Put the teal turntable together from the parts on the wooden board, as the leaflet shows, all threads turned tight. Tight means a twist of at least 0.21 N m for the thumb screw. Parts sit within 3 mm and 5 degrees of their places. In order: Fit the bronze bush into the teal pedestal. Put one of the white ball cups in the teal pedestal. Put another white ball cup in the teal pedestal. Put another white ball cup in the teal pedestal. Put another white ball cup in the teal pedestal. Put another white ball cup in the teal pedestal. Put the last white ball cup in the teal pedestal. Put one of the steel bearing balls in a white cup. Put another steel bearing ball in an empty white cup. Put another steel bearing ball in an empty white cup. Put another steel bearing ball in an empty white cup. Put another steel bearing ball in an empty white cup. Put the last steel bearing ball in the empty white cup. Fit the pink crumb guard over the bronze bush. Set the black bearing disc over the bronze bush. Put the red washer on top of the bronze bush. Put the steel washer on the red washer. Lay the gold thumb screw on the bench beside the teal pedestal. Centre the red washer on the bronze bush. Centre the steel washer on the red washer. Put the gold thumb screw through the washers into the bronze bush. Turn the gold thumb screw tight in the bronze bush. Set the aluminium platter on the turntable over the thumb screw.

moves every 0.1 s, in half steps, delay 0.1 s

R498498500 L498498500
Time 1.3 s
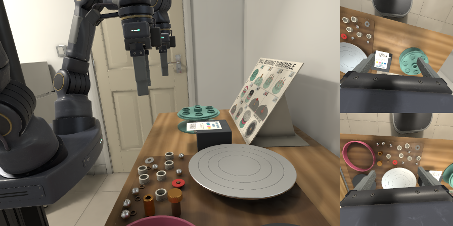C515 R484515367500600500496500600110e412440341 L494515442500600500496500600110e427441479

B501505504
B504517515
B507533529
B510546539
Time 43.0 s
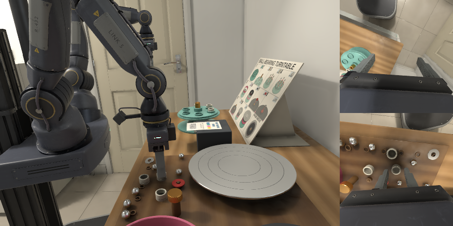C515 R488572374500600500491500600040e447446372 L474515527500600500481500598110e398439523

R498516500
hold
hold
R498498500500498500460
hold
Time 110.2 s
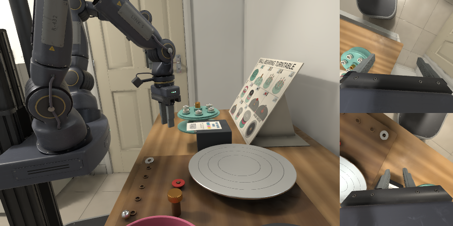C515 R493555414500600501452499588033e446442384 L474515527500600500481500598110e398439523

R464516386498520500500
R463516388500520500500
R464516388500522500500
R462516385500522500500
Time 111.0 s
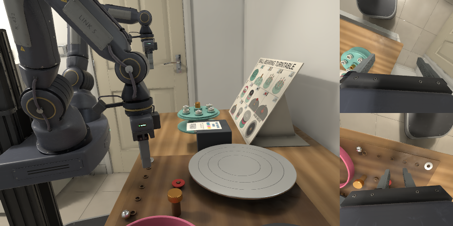C515 R478562367500600501481500598033e431441370 L474515527500600500481500598110e398439523

R463518388500516500500
R465518394498512500500
R473522420
R483522450
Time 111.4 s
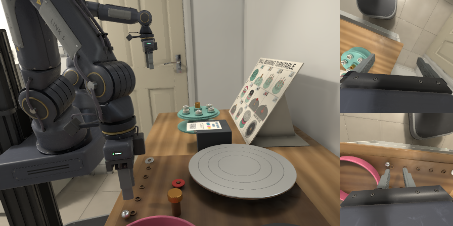C515 R472566345500600500491500600033e432442367 L474515527500600500481500598110e398439523

R492514478
hold
hold
hold
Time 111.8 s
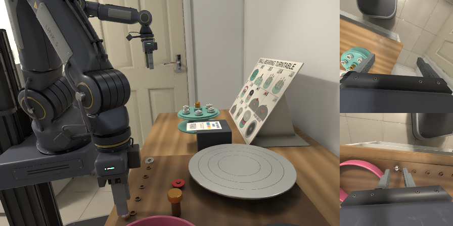C515 R470569341500600500491500600033e435444365 L474515527500600500481500598110e398439523

hold
hold
R498500504
hold
hold
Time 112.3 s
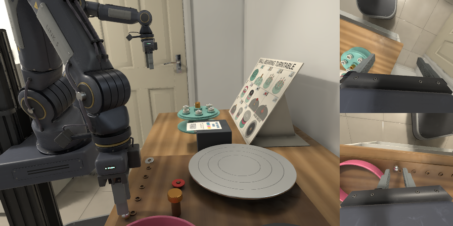C515 R470569341500600500491500600033e435444365 L474515527500600500481500598110e398439523

hold
R496510500
R494522500
R494528500
R496524498
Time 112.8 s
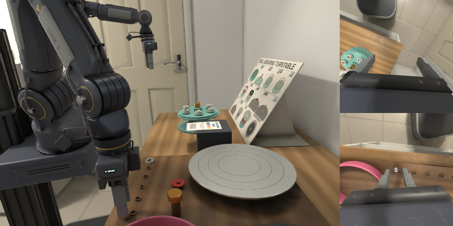C515 R470571341500600500491500600033e437445365 L474515527500600500481500598110e398439523

R498516500
R498506500
hold
R498498500500500500467
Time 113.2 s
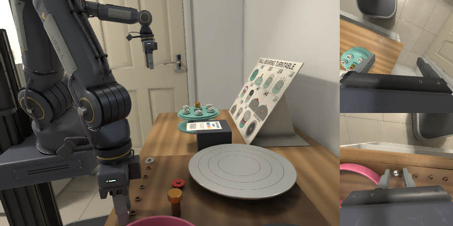C515 R470575341500600500491500600033e441447363 L475515527500600500481500598110e398439523

R498498500
hold
hold
hold
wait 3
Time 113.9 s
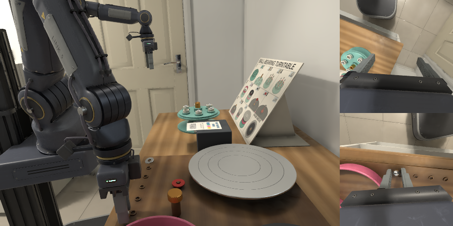C515 R470575341500600500491500600017e441447363 L474515527500600500481500598110e398439523

R498496502
R500484506
R504470518
R515462548
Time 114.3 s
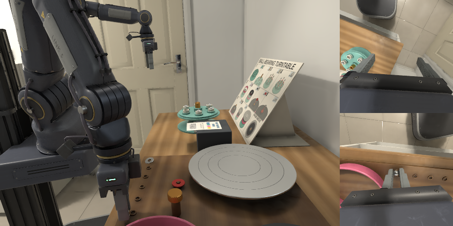C515 R470574341500600500491500600016e440446364 L475515527500600500481500598110e398439523

R527460580
R533466600
R535472610
R534476612
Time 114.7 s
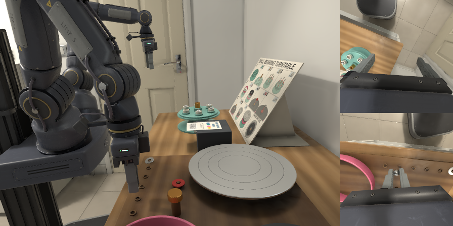C515 R475566355500600500491500600016e433442369 L474515527500600500481500598110e398439523

R534478612
R537478608
R537476608
R537476610
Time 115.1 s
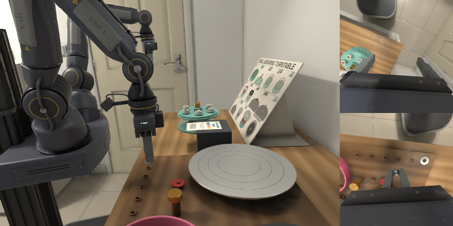C515 R482562378500600499491501600016e435441373 L474515527500600500481500598110e398439523

R535478610
R535478610e533500548
R535476608
R537476608
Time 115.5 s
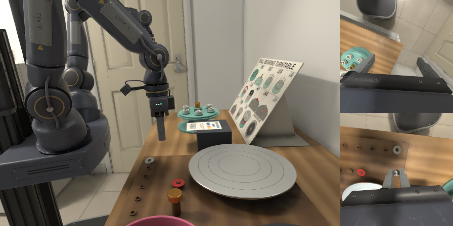C515 R490557401500600499491501600016e441441381 L474515527500600500481500598110e398439523

R537478608
R535478606
R537476610
R537478608
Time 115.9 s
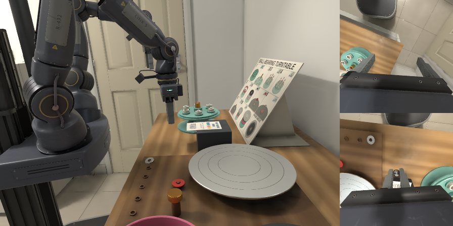C515 R497553423500600500491500600016e447442392 L474515527500600500481500598110e398439523

R537480608
R535486608
R535492608
R535502608
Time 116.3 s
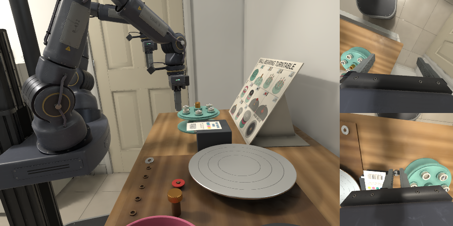C515 R505549446500600500491500600016e454446405 L474515527500600500481500598110e398439523

R533512596
R525520574
R515522544
R506514518
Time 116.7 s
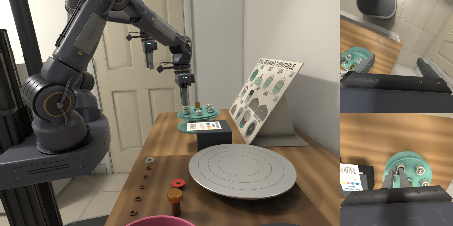C515 R511551466500600499491501600016e461454420 L474515528500600500481500598110e398439523

hold
hold
hold
hold
hold
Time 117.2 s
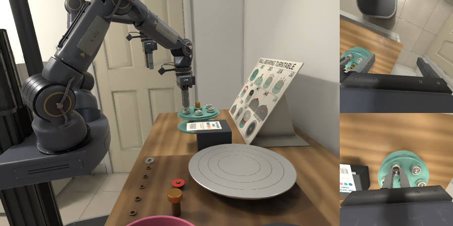C515 R512553468500600500491500600016e462455422 L474515527500600500481500598110e398439523

R498498496
hold
R498498496
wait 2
R500506498
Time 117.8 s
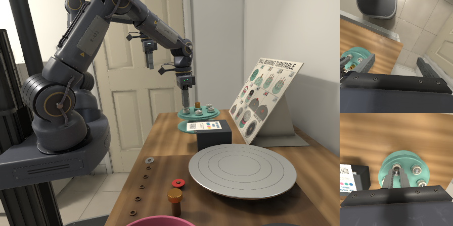C515 R512553468500600500491500600016e462455422 L474515527500600500481500598110e398439523

R500514498
R500518498
R498514498500500500514
R498508498
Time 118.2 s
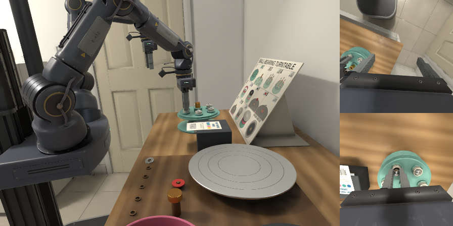C515 R513556468500600500491500600016e463456422 L474515527500600500481500598110e398439523

hold
hold
hold
hold
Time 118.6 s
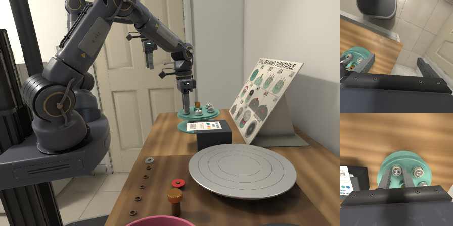C515 R513557468500600500491500600030e463456423 L474515527500600500481500598110e398439523

R498496498
R496482492
R492470478500498500494
R483466446502494500500
R471472412500488500500
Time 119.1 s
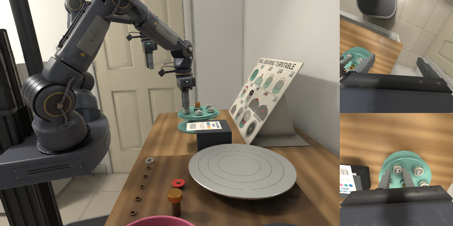C515 R512554466500600500490500600030e462455421 L474515528500600500481500598110e398439523

R465484390500482500500
R464494384500480500500
R462502381500478500500
R462508383498476500500
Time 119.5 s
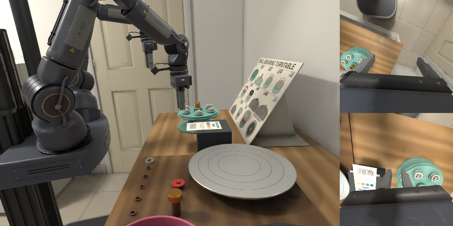C515 R506550446500600501480499598024e456447405 L474515527500600500481500598110e398439523

R462510383498476502500
R464512384500478502500
R464512384500478500500
R464512386500478500500
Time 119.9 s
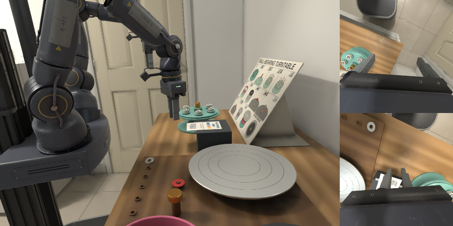C515 R499552422500600501464499593024e449443389 L474515527500600500481500598110e398439523

R462510383498476500500
R464512386498476500500
R462512383498476500500
R464512386500478500500
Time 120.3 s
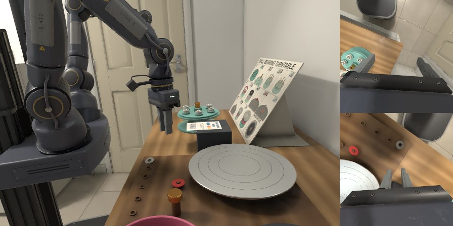C515 R491555399500600500449500586024e439441377 L474515527500600500481500598110e398439523

R462512385500478500500
R464512386500478500500
R463510388498476500500
R466510388498476500500
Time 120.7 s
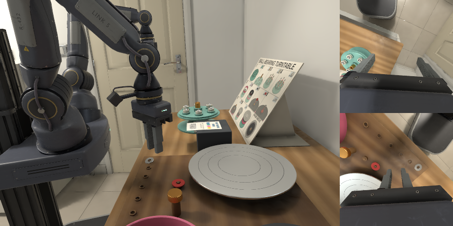C515 R484558375500600501436499577024e431441370 L474515527500600500481500598110e398439523

R464512386498476500500
R464512386498478500500
R462512385500478500500
R462512383500476500500
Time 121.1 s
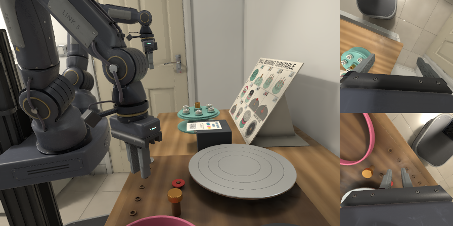C515 R477560352500600500424500565024e429442368 L474515527500600500481500598110e398439523

R464514388498480500500
R465514394498486500500
R473518422
R483520452
